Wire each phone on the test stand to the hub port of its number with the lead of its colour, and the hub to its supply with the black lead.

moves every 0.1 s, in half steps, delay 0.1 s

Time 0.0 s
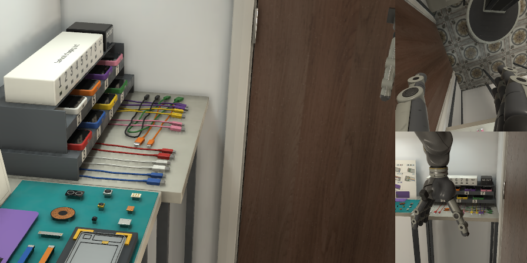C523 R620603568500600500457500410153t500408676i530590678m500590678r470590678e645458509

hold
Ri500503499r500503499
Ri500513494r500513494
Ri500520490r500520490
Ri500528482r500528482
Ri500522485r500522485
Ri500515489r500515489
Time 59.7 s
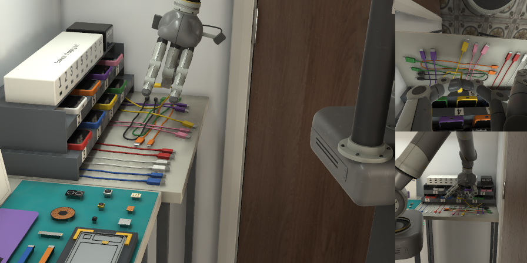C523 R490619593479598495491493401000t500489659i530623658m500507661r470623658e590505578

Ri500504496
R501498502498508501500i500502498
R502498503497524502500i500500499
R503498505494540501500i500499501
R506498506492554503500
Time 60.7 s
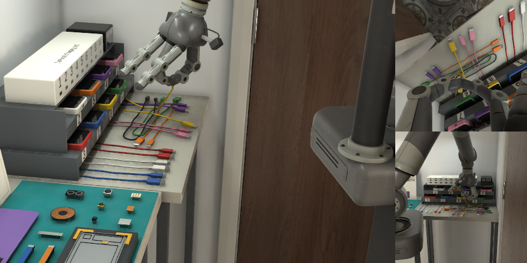C523 R492618596473596501423479440000t500489659i530626655m500507661r470626655e589498567

R510500512485586502500
R507502512484586501500
R507502512486586500500
R507502512490586499500
R508502509492586495500
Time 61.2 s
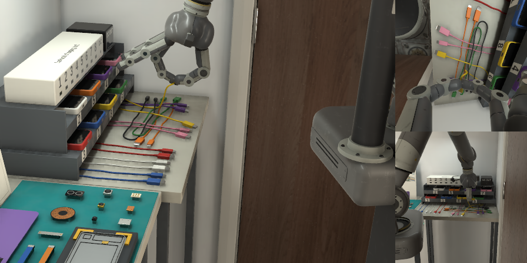C523 R494619600477597509405475520000t500489659i530626655m500507661r470626655e584496559

R507504507493586493500
R507508507494586490500
R510508508494586487500
R510508508495586484500
R514514508496584482500
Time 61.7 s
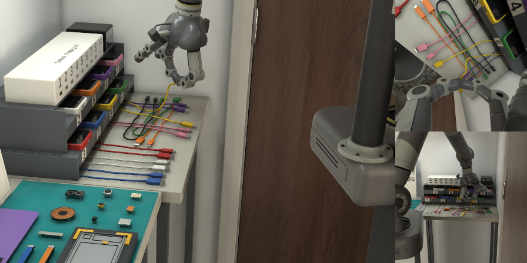C523 R497620602496599514451486586000t500489659i530626655m500507661r470626655e572499555

R520524509493582478500e447536521
R527536509492564479500
R537552510494534483500
R538558504497510488500
R533554503
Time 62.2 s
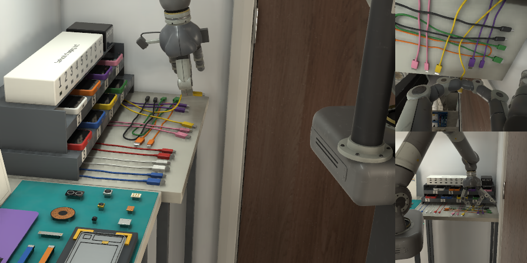C523 R505630604519598505502495600000t500489659i530626655m500507661r470626655e562507560

R524544504
R515534502499500498500
R506524501499506498500
R496514500500516500500
R489506497501526502500
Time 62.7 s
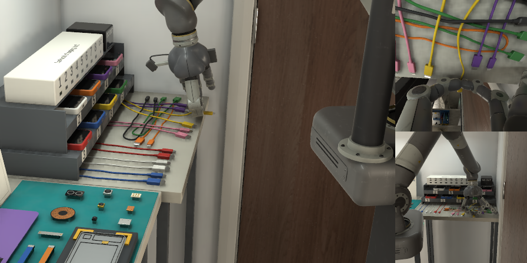C523 R509640605522598503506495600000t500489659i530626655m500507661r470626655e560510563

R483506496501534502500
R482506495500538500500
R481504493500536500500
R483502492500532500500
R486500492500526500500
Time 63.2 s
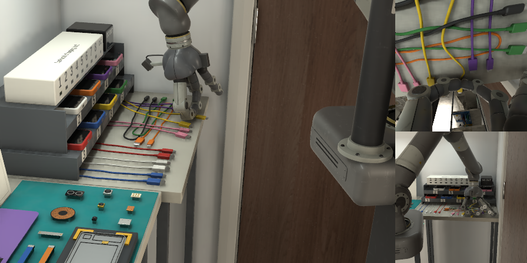C523 R504641603521598497537495593000t500489659i530626655m500507661r470626655e556513563

R491500494500516500500
R496500498500506500500
hold
hold
hold
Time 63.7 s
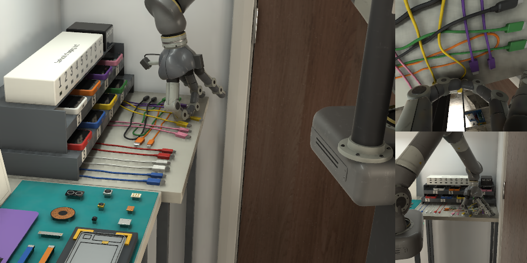C523 R503641602521598495547495588000t500489659i530626655m500507661r470626655e555514563

hold
Rt500512492i500499501m500479485r500498501
Rt500492499m500509498
Rt500488500m500514498r500499500
Rt500487499i500499501m500516498
Rt500493500m500509501r500503497
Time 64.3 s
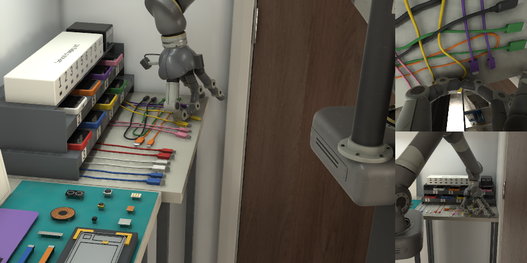C523 R503641602521598495547495588009t500483658i530625656m500515659r470620661e555514563

Rt500498500m500501501r500503497
Rt500501500m500497501r500503497
Rt500502500r500503497
Rr500503497
Rr500503497
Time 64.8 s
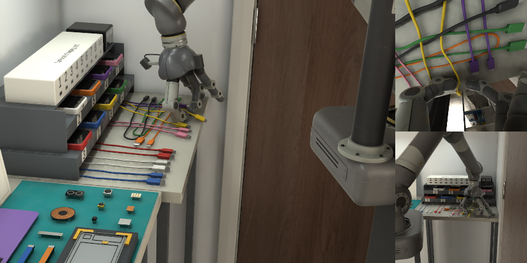C523 R503641602521598495547495588016t500480658i530625657m500518660r470617663e555514563

hold
R502500499r500505496
R503500498r500506495
R505498497
R505498497r500505496
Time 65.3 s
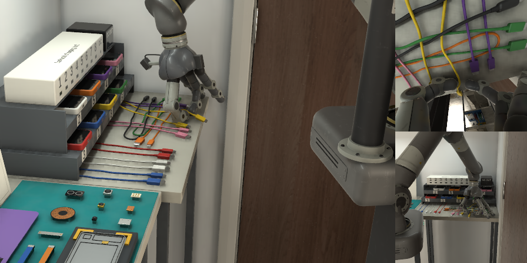C523 R503641602521598495547495588015t500480658i530625657m500518660r470619662e555514563

R505500497r500505496
Rr500505496
Rr500503497
hold
hold
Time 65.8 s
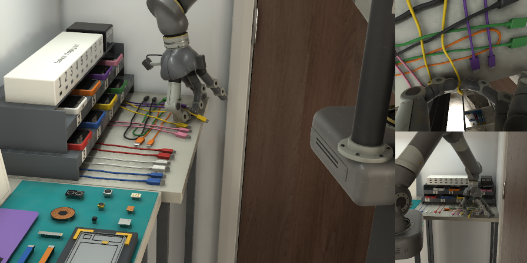C523 R504641601521598495547495588015t500480658i530625657m500518660r470623658e555513563

R500490500
R501478497
R504472495
R507474493
R510476494
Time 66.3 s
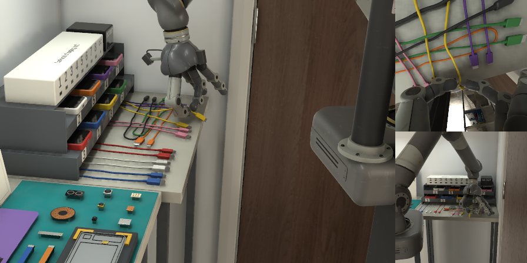C523 R504637601521598495547495588015t500480658i530625657m500518660r470624657e558510561

R512480493
R512484493
R508488495
hold
R503498501
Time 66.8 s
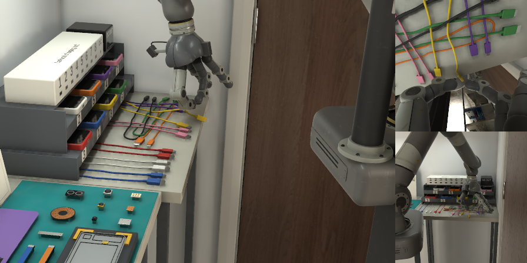C523 R507632599521598495547495588015t500480658i530625657m500518660r470624657e561507559

hold
hold
hold
hold
hold
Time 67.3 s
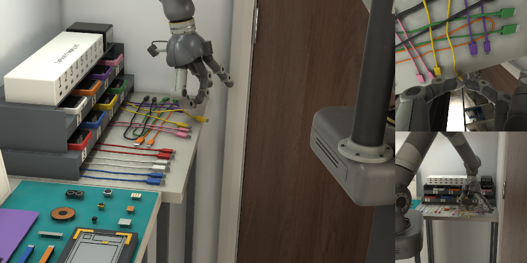C523 R507632599521598495547495588015t500480658i530625657m500518660r470624657e561507559

R502504499502490503500
R504508495503476505500
R507510493504468507500
R510512494505464508500
R510518494504462510500
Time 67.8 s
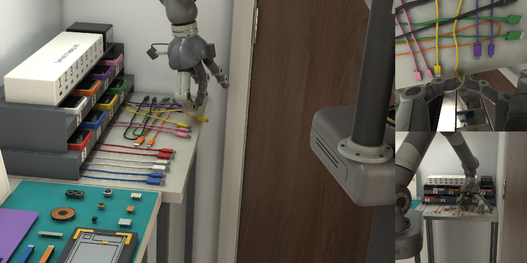C523 R508634598517599501529494595015t500480658i530625657m500518660r470624657e564505557

R508520495504466510500
R505522497503480505500
R502522499501492502500
R500518500
R501514502
